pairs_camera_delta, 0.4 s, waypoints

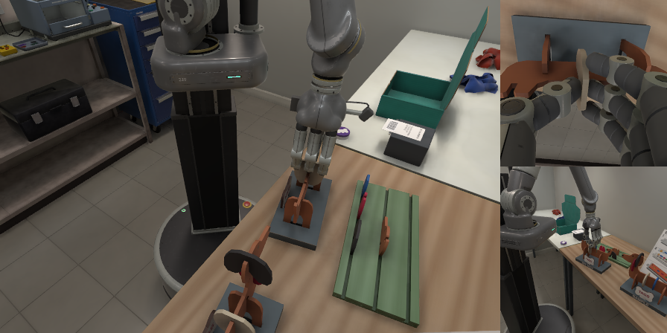R 143 -10 703, -5 83 56, -32 52 -79, 0, tips 0 -13 175, 30 11 178, 0 10 178, -30 9 178. Base. Camera 1465, 1 -75 -66

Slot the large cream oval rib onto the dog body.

position x=+0 y=-1 z=-1 grip=+12 thumb thumb_x=+0 thumb_y=-7 thumb_z=+0 index index_x=+0 index_y=+7 index_z=+1 middle middle_x=+0 middle_y=+7 middle_z=+1 ring ring_x=+0 ring_y=+9 ring_z=+1 | base forward=+0 left=+0 turn_left=+0.0
